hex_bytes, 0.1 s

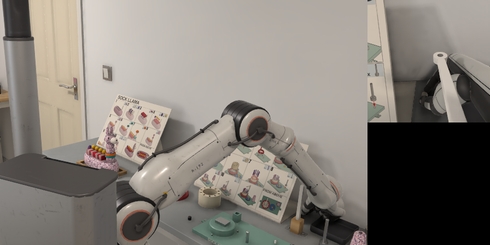R 492 711 1287, -26 79 55, 88 -3 46, 3, tips 23 47 177, 23 80 179, 9 62 103, -14 58 92, -30 56 83. Base. Camera 1552, 1 29 96, 100 -3 0

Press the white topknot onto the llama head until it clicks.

800800800800800800FFF8018137FE8037EB7FD8008067EA8017FF7E37FF8077F0800800800
